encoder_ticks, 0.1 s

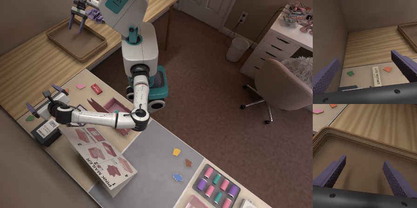R joints 41 59 -7 66 -81 92 -64, 547 -442 131, 43 64 -64, 83 -55 0, 92. L joints -5 109 19 91 -24 51 -50, 538 345 379, 64 -65 -41, -71 -70 0, 128. Torso joints 290. Base. Camera 78 842 1132, -11 -47 -88, -99 12 6
2509,2714,1969,2798,1124,3095,1315,92,1986,3288,2259,3088,1770,2631,1477,128,290,0,0,2048

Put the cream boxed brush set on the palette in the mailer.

2506,2715,1971,2801,1124,3093,1316,92,1987,3288,2259,3087,1769,2634,1477,128,290,0,0,2130
